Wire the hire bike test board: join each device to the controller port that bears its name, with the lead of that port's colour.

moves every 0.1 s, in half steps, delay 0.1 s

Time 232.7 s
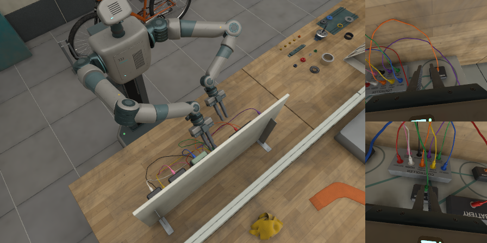C561 R537815377544571444579500562012e436730387 L561843441543571444579500561026e569760546

R494496500498500499500
R492496506500500500500
R492496506
hold
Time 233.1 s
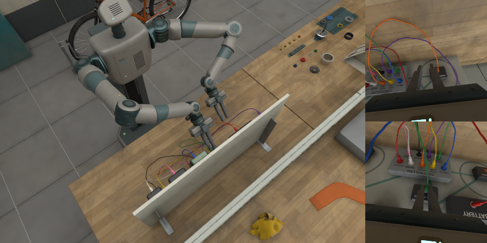C561 R537815377544570444579500562012e436729386 L562844440543571444579500561026e570760545

hold
hold
hold
R496496502
R496496502500500500500
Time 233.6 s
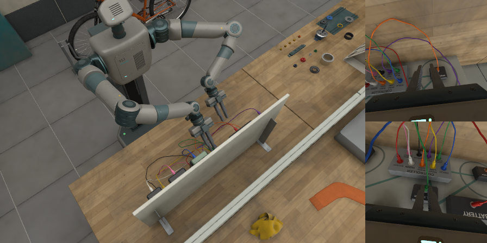C561 R537815377544570444579500562012e436729386 L562843440543571444579500561026e570760546

hold
hold
R497498500
hold
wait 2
